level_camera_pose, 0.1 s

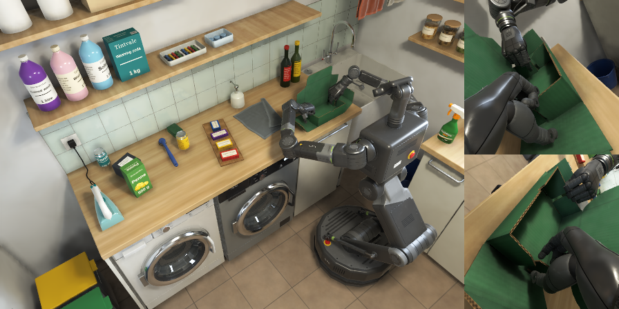R 549 1358 1750, -8 96 28, -85 8 -53, 13, tips 15 27 124, 15 66 125, 7 44 68, -10 41 59, -22 41 53. L 384 1366 1612, 28 95 17, -79 32 -52, 20, tips 15 -6 124, 21 -42 64, 5 -40 63, -10 -37 59, -22 -38 55. Base. Camera 1401, -5 72 70, 100 8 0
R637840687492596528415508447013t500500500i500500500m500500500r500500500l500500500 L596841653528595517421532448020t500500500i500500500m500500500r500500500l500500500 B500500500

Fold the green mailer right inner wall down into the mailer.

R637840688492596528415508447014t500499500m500501503r500499504l501499504 L596843653528595515421532447020t500500499m500501501r500500501
